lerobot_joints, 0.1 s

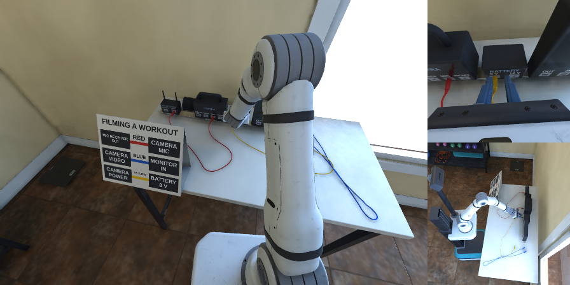R joints -13 33 116 46 -21 -32, 687 84 935, 74 -10 -66, -12 -99 2, 23. Torso joints 491. Base. Camera 1 155 1520, 66 4 -75, 6 -100 0
{"j1.pos": -12.9, "j2.pos": 32.7, "j3.pos": 115.7, "j4.pos": 46.5, "j5.pos": -21.4, "j6.pos": -31.8, "grip.pos": 20, "t1.pos": 491.5, "forward.pos": 0.0, "left.pos": 0.0, "turn_left.pos": 0.0}

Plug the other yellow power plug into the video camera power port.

{"j1.pos": -8.9, "j2.pos": 29.5, "j3.pos": 116.1, "j4.pos": 50.1, "j5.pos": -13.1, "j6.pos": -43.4, "grip.pos": 20, "t1.pos": 491.4, "forward.pos": 0.2, "left.pos": 0.0, "turn_left.pos": 0.0}
